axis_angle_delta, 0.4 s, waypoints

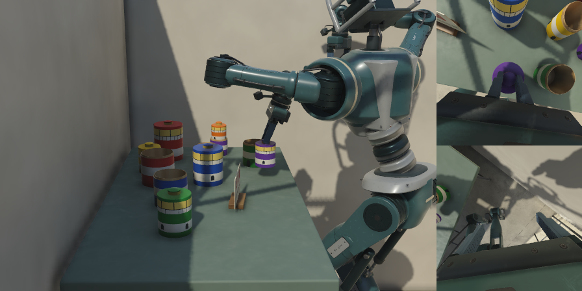R 339 -340 335, 0 0 -100, 0 -100 0, 110. L 328 135 138, 24 24 -94, 70 -71 0, 26. Base. Camera -741 1547 602, 65 -71 -27, -74 -67 0

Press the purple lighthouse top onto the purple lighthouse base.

left position: 11.5 -2.5 8.4; rotation: 0.04 -0.01 -1.00 11.0; gripper: 0.0
base: 0.0 0.0 0.0
